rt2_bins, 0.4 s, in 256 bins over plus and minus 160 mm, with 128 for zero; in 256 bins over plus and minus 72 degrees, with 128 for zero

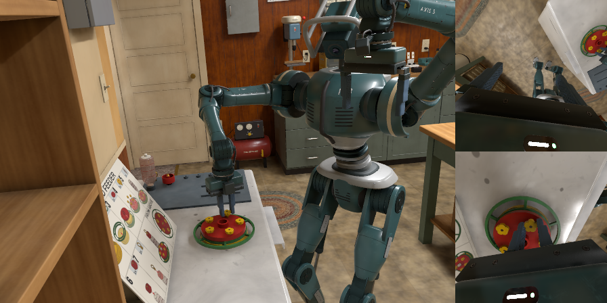R 493 -127 61, 0 0 -100, -94 33 0, 24. L 435 318 444, 0 0 -100, 0 -100 0, 110. Base. Camera 1187 716 653, -61 -72 -34, -74 67 -8

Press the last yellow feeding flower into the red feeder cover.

0 128 128 115 128 128 128 254 128 128 128 128 128 128 0 128 128 128
